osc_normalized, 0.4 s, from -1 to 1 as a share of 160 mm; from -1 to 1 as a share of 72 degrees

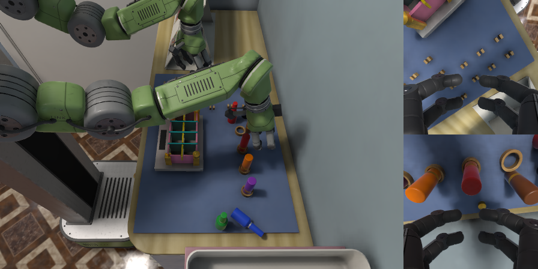R 685 -77 976, 35 -6 -93, 15 99 -1, 22, tips 18 -19 131, 18 19 131, -18 18 131, -18 -18 131. L 463 189 997, 0 0 -100, -77 64 0, 21, tips 18 18 130, 18 -19 131, -18 -19 131, -18 19 131. Base. Camera 480 -461 1570, 2 55 -83, 100 -1 2

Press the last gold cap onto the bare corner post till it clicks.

[0.317, 0.095, -0.292, -0.007, -0.029, -0.044, 0.65, 0.000, 0.000, 0.000, 0.000, 0.000, 0.000, 0.000, 0.000, 0.000, 0.000, 0.000, 0.000, 0.002, 0.000, -0.001, 0.000, 0.000, 0.000, 0.66, 0.000, 0.000, 0.000, 0.000, 0.000, 0.000, 0.000, 0.000, 0.000, 0.000, 0.000, 0.000, 0.000, 0.000, 0.000]
